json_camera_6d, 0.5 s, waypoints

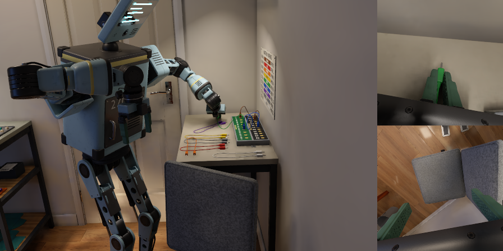R -177 31 1167, 6 95 32, 53 -30 79, 110. L 186 -60 2090, 23 39 89, 97 2 -26, 11. Base. Camera 637, -6 -95 -32
{"right": {"position": [-0.177, 0.031, 1.167], "rotation": [-0.844, -0.120, 0.522, 0.532, -0.303, 0.791], "gripper": 0.110}, "left": {"position": [0.186, -0.060, 2.090], "rotation": [0.120, -0.920, 0.373, 0.966, 0.023, -0.256], "gripper": 0.011}, "base": [0.000, 0.000, 0.000]}

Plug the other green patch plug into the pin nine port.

{"right": {"position": [-0.177, 0.031, 1.167], "rotation": [-0.844, -0.120, 0.522, 0.532, -0.302, 0.791], "gripper": 0.110}, "left": {"position": [0.193, -0.128, 1.998], "rotation": [-0.265, -0.754, 0.601, 0.893, -0.427, -0.142], "gripper": 0.000}, "base": [0.000, 0.000, 0.000]}
